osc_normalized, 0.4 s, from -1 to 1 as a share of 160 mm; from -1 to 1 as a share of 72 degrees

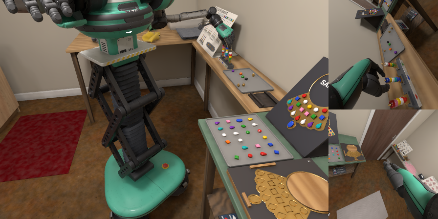R 342 -377 1263, 0 0 -100, 100 0 0, 30, tips 55 104 74, 27 143 97, 5 153 102, -18 145 97, -40 123 85. L 110 686 914, 16 40 -90, -93 38 1, 12, tips 15 -27 125, 15 -66 125, 7 -44 74, -10 -41 65, -22 -39 60. Base. Camera 799 -507 1334, -62 57 -55, 70 72 -4

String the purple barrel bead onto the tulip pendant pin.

[0.000, 0.000, 0.000, 0.000, 0.000, 0.000, 0.39, 0.000, 0.000, 0.000, 0.000, 0.000, 0.000, 0.000, 0.000, 0.000, 0.000, 0.000, 0.000, 0.000, 0.000, 0.000, 0.167, -0.142, 0.165, 0.000, 0.000, 0.114, 0.75, 0.000, 0.000, 0.000, 0.000, 0.000, 0.000, 0.000, 0.000, 0.000, 0.000, 0.006, 0.002, 0.000, 0.000, 0.000, 0.000, 0.000, 0.000]
